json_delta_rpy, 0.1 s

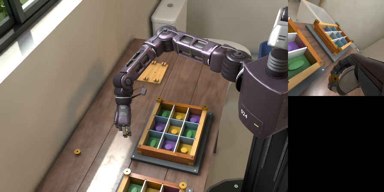R 469 -276 105, 0 0 -100, 51 86 0, 17, tips 12 23 104, 20 51 105, 5 54 105, -9 36 47, -18 35 43. Base. Camera 737 564 1076, -28 -69 -67, -89 44 -7

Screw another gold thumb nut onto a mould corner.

{"arm": {"position": {"x": -2.0, "y": 8.0, "z": 1.4}, "rotation": {"roll": -0.1, "pitch": -0.3, "yaw": 6.3}, "grip": 0.03}}
